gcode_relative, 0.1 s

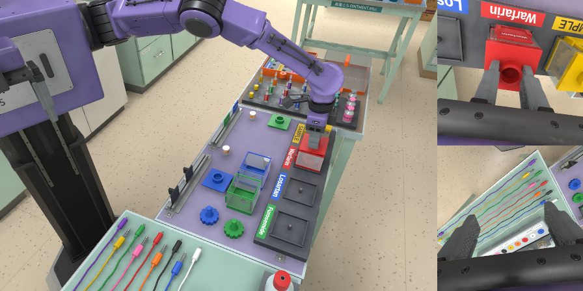R 355 -47 410, 0 0 -100, 0 100 0, 94. L 515 602 116, 4 10 -99, -43 90 8, 32. Base. Camera 840 -46 704, -56 48 -68, 65 76 0

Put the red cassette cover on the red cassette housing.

T2 G91 G1 X0.5 Y1.9 Z-1.1 A-1.9 B0.9 C0.0 S0.0
